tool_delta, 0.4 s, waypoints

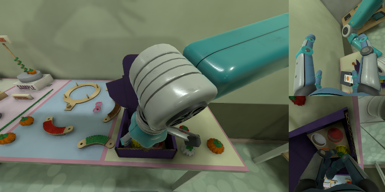R -1 267 140, -12 96 25, -91 -1 -42, 39, tips 0 -9 123, -17 0 79, 0 43 123, -32 0 123. L 8 -164 181, 89 38 26, 28 -1 -96, 126, tips 0 73 123, 73 0 123, 0 -73 123, -73 0 123. Base. Head 0 40. Camera 1096, 0 64 76, 100 0 0

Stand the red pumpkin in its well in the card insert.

R487500422500500500499t500499500i500500500m500500500r500500500 B500500500 E500500
